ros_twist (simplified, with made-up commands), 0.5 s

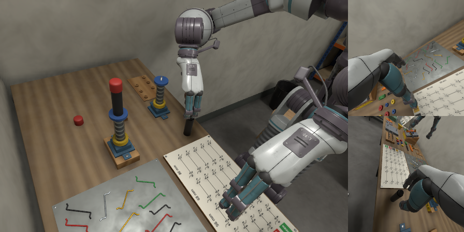R 459 -218 124, 0 0 -100, 50 86 0, 46, tips 21 25 154, 33 91 155, 9 91 154. L 584 143 256, 0 0 -100, -100 0 0, 119, tips 21 13 152, 30 -130 154, 6 -130 154. Base. Camera 874 216 644, -46 -56 -69, -83 55 11

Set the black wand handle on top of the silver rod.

right_twist: {linear: {x: -0.009, y: 0.036, z: -0.096}, angular: {x: 0.00, y: 0.00, z: 0.00}}
right_gripper: {position: 0.046}
right_thumb: {thumb_x: 0.000, thumb_y: 0.000, thumb_z: 0.000}
right_index: {index_x: 0.000, index_y: 0.000, index_z: 0.000}
right_middle: {middle_x: 0.000, middle_y: 0.000, middle_z: 0.000}
left_twist: {linear: {x: 0.000, y: 0.000, z: 0.000}, angular: {x: 0.00, y: 0.00, z: 0.00}}
left_gripper: {position: 0.119}
left_thumb: {thumb_x: 0.000, thumb_y: 0.000, thumb_z: 0.000}
left_index: {index_x: 0.000, index_y: 0.000, index_z: 0.000}
left_middle: {middle_x: 0.000, middle_y: 0.000, middle_z: 0.000}
cmd_vel: {linear: {x: 0.000, y: 0.000}, angular: {z: 0.000}}
